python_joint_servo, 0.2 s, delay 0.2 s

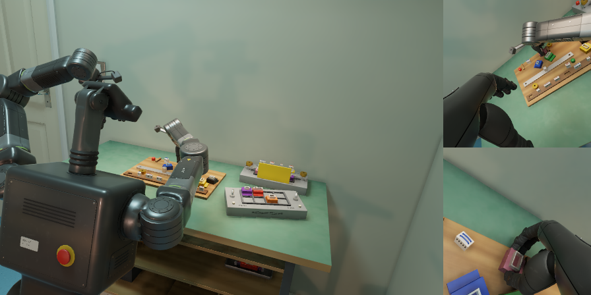R joints 112 -5 -94 37 67 -70 57, 754 13 34, 0 1 -100, 99 -17 0, 32, tips 15 24 124, 23 71 125, 6 71 125, -10 40 59, -21 39 54. L joints 155 40 -78 113 107 -105 76, 386 126 302, 0 0 -100, -100 0 0, 96, tips 15 12 123, 21 -106 124, 4 -106 125, -13 -107 122, -28 -104 102. Torso joints 118. Base. Camera -458 -499 598, 91 25 -34, 29 -95 9
right.servo_j([1.962, -0.089, -1.638, 0.650, 1.178, -1.228, 0.994])
right.gripper.move(0.032)
right.move_thumb(0.015, 0.024, 0.124)
right.move_index(0.023, 0.071, 0.125)
right.move_middle(0.006, 0.071, 0.125)
right.move_ring(-0.010, 0.040, 0.059)
right.move_little(-0.021, 0.039, 0.054)
left.servo_j([2.699, 0.696, -1.355, 1.970, 1.862, -1.825, 1.329])
left.gripper.move(0.096)
left.move_thumb(0.015, 0.012, 0.123)
left.move_index(0.021, -0.106, 0.124)
left.move_middle(0.004, -0.106, 0.125)
left.move_ring(-0.013, -0.107, 0.122)
left.move_little(-0.028, -0.104, 0.102)
torso.move(0.118)
base.move(0.000, 0.000, 0.000)

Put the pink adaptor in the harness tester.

right.servo_j([2.048, 0.012, -1.656, 0.791, 1.199, -1.356, 1.131])
right.gripper.move(0.017)
right.move_thumb(0.016, 0.044, 0.119)
right.move_index(0.023, 0.060, 0.123)
right.move_middle(0.006, 0.060, 0.122)
right.move_ring(-0.010, 0.041, 0.057)
right.move_little(-0.021, 0.040, 0.052)
left.servo_j([2.700, 0.693, -1.355, 1.969, 1.863, -1.826, 1.331])
